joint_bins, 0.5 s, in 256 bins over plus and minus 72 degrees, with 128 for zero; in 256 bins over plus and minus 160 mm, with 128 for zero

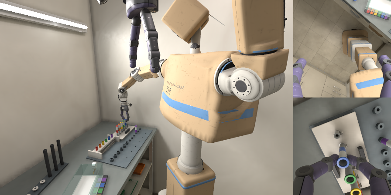R joints 57 77 -108 47 -46 26 -46, 189 -707 107, -1 2 -100, -47 88 2, 10, tips 0 -12 145, 0 14 146. L joints 167 5 -147 83 -83 79 -142, 327 243 634, 0 0 -100, 0 -100 0, 126, tips 0 75 146, 0 -74 147. Torso joints 728. Base. Camera 430 564 646, -32 -91 -25, -94 33 -1

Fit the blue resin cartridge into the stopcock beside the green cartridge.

141 138 131 140 114 119 122 68 128 114 129 128 142 130 128 128 128 128 128 128 128 255 128 128 128 128 128 128 128 128 128 128
